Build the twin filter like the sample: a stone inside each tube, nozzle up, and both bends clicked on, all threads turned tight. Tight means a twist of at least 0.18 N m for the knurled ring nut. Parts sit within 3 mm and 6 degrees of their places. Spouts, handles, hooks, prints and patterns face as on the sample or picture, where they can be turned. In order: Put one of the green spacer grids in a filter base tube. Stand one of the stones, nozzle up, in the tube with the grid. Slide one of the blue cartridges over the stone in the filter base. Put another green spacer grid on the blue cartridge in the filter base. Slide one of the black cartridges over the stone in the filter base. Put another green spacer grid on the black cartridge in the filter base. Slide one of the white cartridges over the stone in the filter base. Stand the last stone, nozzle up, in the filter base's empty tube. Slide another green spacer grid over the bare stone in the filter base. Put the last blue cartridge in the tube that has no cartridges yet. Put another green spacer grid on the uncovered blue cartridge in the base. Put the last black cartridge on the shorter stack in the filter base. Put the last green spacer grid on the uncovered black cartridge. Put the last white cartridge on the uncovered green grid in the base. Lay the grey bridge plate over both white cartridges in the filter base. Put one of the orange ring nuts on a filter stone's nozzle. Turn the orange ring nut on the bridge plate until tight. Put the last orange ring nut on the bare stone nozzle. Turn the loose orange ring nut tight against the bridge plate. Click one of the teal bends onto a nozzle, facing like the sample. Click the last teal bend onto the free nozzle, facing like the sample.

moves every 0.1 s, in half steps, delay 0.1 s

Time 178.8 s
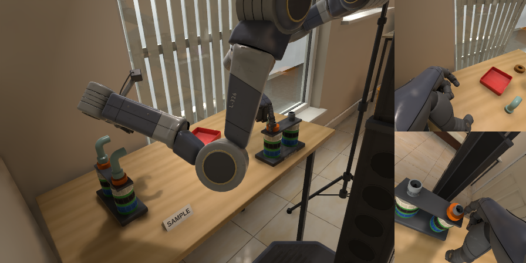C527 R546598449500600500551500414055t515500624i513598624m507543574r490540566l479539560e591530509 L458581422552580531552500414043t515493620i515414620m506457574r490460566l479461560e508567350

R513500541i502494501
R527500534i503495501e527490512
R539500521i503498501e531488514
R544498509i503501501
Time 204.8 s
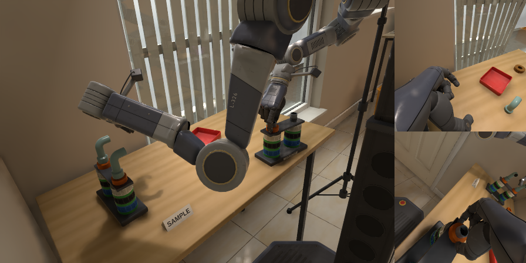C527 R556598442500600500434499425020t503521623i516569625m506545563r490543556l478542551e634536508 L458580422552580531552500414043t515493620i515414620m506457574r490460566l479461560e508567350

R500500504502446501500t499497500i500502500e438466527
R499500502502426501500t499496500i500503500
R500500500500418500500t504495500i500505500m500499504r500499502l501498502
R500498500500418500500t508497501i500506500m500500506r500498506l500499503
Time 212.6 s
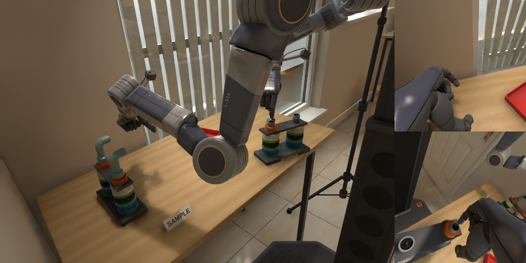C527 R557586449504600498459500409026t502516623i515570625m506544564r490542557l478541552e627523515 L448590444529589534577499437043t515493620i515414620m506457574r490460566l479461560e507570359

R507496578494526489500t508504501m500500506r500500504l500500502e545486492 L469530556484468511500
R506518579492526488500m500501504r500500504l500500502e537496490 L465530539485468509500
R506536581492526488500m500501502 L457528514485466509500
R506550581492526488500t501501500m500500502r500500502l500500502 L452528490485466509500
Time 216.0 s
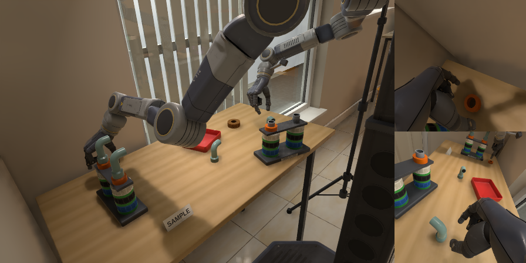C527 R561609502519594470415500448021t514521624i515572626m506543574r490540566l479539560e639532508 L407616432500600500598500519052t515500624i515409626m506457574r490460566l479461560e486559377

Lt500489500i500510500
L501502498t500495500i500504500
L502504496t500498500i500502500
L503504497t500498500i500503500
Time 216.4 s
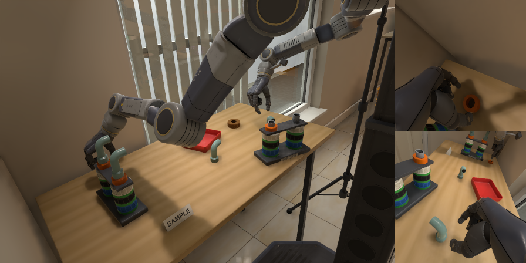C527 R561609502519594470415500448021t514521624i515572626m506543574r490540566l479539560e639532508 L407617433500600500598500519037t515488624i515417626m506457574r490460566l479461560e486559378

L501502498t500493500i501509500m500500498r500500498l500500498
L501502498t500499500i500502500m499500500r499500500l500499500
L501504498t500493499i500507499m500500499r500500499l500500499
L501506498501500498500t500502500i500497500m500500501r500500501l500500501
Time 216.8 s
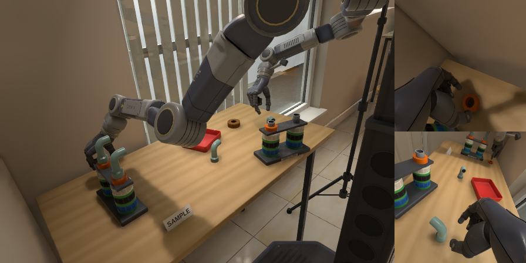C527 R561609502519594470415500448021t514521624i515572626m506543574r490540566l479539560e639532508 L407618432500600500598500519031t515485624i515422625m506457573r490460565l479461559e486559378

L501510498i500498500
L501524498
L503538499t500502500
L503534499
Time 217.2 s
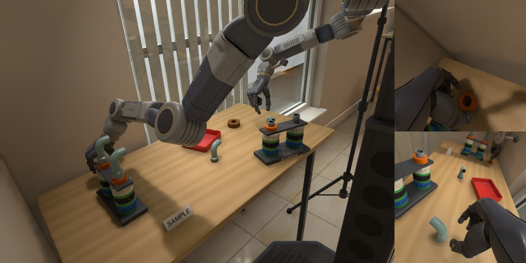C527 R561609502519594470415500448021t514521624i515572626m506543574r490540566l479539560e639532508 L407623432501600500598499519032t515486624i515420625m506457574r490460566l479461559e487559379

L501520498
L501508498
hold
hold
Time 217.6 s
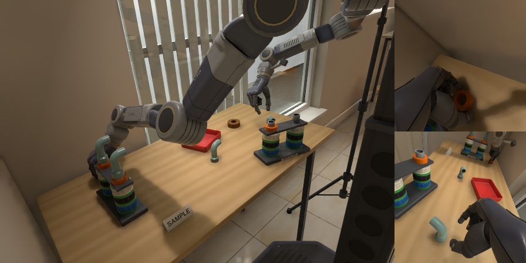C527 R561609502519594470415500448021t514521624i515572626m506543574r490540566l479539560e639532508 L407627432501600500598499519033t515486624i515420625m506457574r490460566l479461560e487559380

Lt500495500i500504500
Lt500488500i500512500
Lt500488500i500512500
Lt500497500i500503500
Lt501494498i501506498m500500498r500500498l500500498
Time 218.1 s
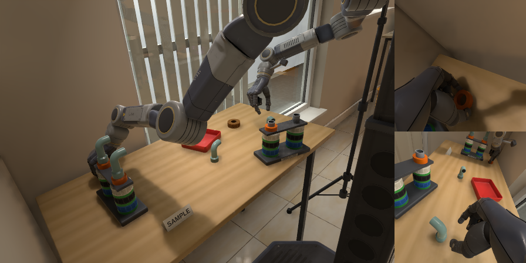C527 R561609502519594470415500448021t514521624i515572626m506543574r490540566l479539560e639532508 L407627432500600500598500519023t515479625i515427626m506457574r490460566l479461560e487559380

Lt501488497i502512497m500500497r500500497l501500497
Lt501487497i501513497m500500497
Lt501486497i501513497m500500497r500500497l501499497
Lm500500497r500500497
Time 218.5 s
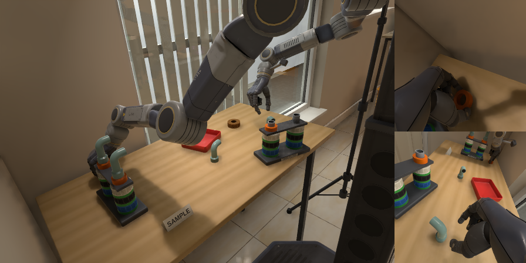C527 R561609502519594470415500448021t514521624i515572626m506543574r490540566l479539560e639532508 L407627432501600500598499519022t515479624i515428625m506456571r490460563l479461557e487559380

Lm500500497l500500498
Lt501487498m500500497r500500497l500500498
Lt500489498i501511498m500500497l500500498
Lt500493499i501507499m500500497r500499497l500499498
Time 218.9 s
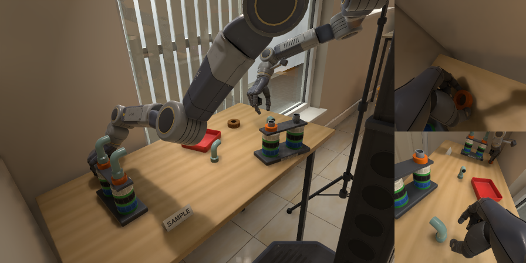C527 R561609502519594470415500448021t514521624i515572626m506543574r490540566l479539560e639532508 L407627432501600500598499519021t515478624i515428625m506456568r490460560l479460554e487559380

L501498498t500495500i500505500m500500497
Li501506499m500499498l500499499
Lt501494499m500499500r499498499
Li501506499
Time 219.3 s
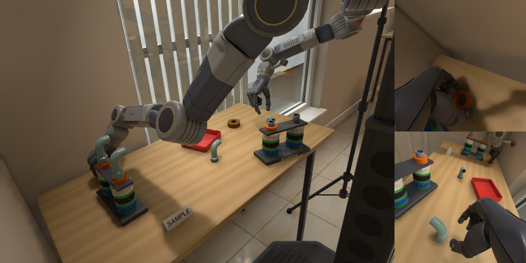C527 R561609502519594470415500448021t514521624i515572626m506543574r490540566l479539560e639532508 L407627432501600500598499519023t515479625i515427625m506456564r490459558l478459552e487559380

L501498498
hold
L501494498
L503486499
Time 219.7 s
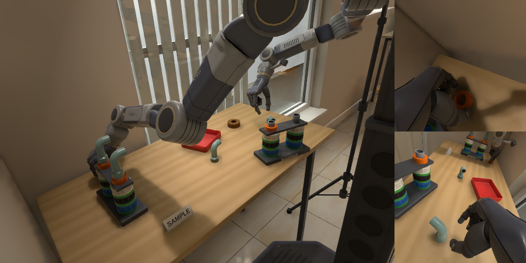C527 R561609502519594470415500448021t514521624i515572626m506543574r490540566l479539560e639532508 L407627432501600500598499519023t515479624i515427625m506455565r490458557l478459552e487559380

L509478500500504500500
L516472503500510500500
L530472507500516500500
L543474512500524500500e520516470
